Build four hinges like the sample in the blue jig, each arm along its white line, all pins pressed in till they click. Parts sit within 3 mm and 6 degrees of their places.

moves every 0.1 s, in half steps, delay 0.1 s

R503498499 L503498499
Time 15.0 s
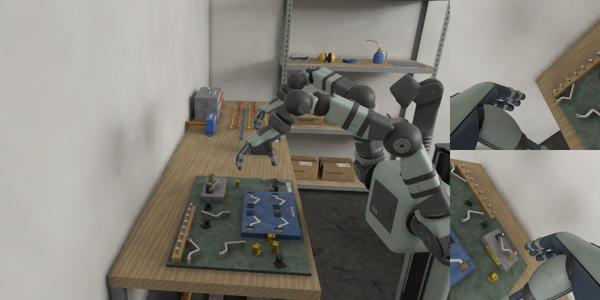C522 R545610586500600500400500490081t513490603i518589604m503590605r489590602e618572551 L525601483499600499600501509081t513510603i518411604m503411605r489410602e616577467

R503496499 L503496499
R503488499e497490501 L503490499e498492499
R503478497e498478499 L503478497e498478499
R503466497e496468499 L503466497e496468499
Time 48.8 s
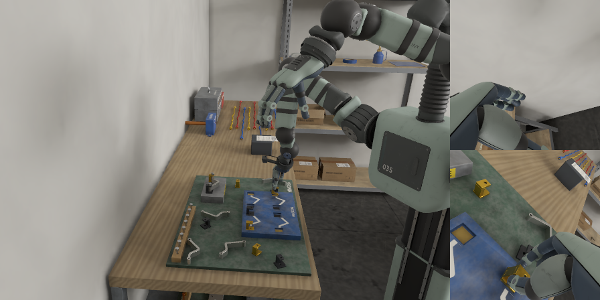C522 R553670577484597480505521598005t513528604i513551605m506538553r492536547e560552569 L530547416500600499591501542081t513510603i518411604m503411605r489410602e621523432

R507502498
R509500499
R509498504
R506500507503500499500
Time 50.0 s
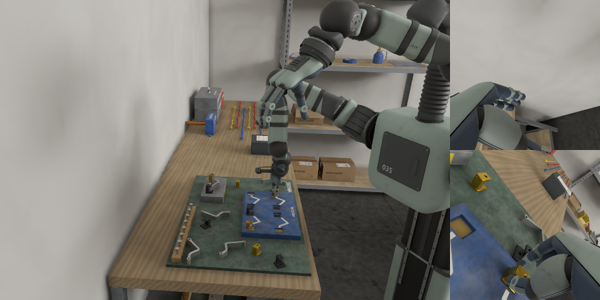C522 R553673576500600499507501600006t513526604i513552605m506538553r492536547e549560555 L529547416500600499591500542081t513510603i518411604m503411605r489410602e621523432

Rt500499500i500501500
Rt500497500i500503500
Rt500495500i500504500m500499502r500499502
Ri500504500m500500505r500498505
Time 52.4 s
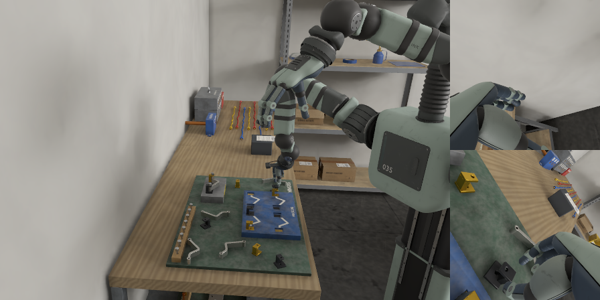C522 R558672591500600500486500599018t513518604i513560605m505536562r492534555e557558568 L530547416500600499591501542081t513510603i518411604m503411605r489410602e621523432

R502520501t500505500i500496500e496524509
R502512501t500508500i500492500e498518506
R503504499502498501500t500509500i500490500
Rt500504499i500497499
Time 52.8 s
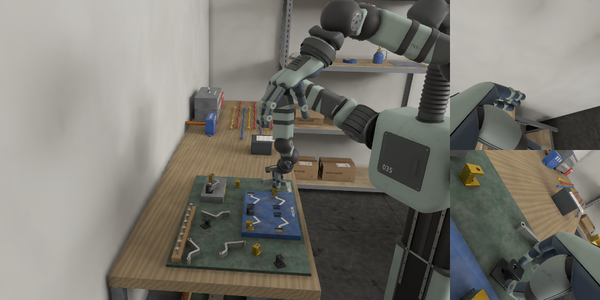C522 R558677591500600500485500599012t513522604i513557605m505536562r492534555e556563570 L530547416500600499591501542081t513510603i518411604m503411605r489410602e621523432

R503498499500500500500t500508498i500494498m500500498r500500498
Rt500510497i501492497m501500497
Rr500500497
Ri501491498m500500497
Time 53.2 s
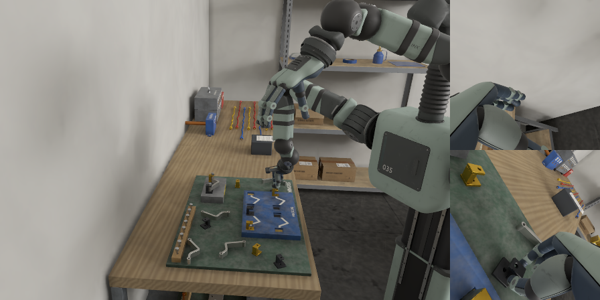C522 R558677591500600500484500599004t513528604i513552604m505537560r492534554e556563570 L530547416500600499591500542081t513510603i518411604m503411605r489410602e621523432

Rt501509498m500500497r500500498
Rr500500498
Rt502510497i502490497m500500497r500500498
hold
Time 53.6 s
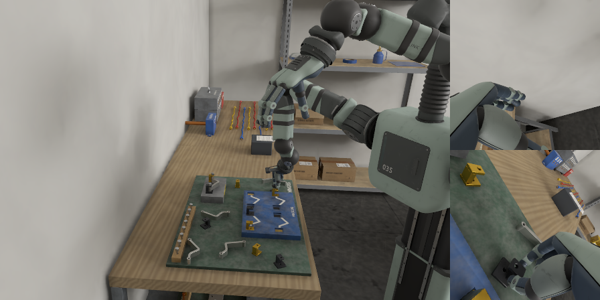C522 R558677591500600500485500599004t513528604i513552605m506537556r492534551e556563570 L530547416500600499591501542081t513510603i518411604m503411605r489410602e621523432

R503496499t501510497m500500498r500500498
R501482498500494500500
R497468497501488498500m500501498r500501498
R490460492501478498500
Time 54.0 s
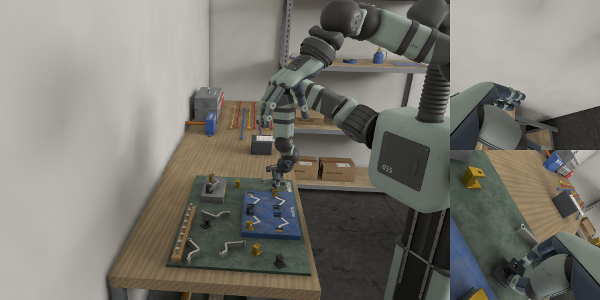C522 R558675591500600500482500598004t513528604i514552605m506537554r492534549e556561570 L529547416500600499591500542081t513510603i518411604m503411605r489410602e621523432

R485462488503470499500
R482476487503464499500r500501499
R479490488501462498500
R478498490499462497500
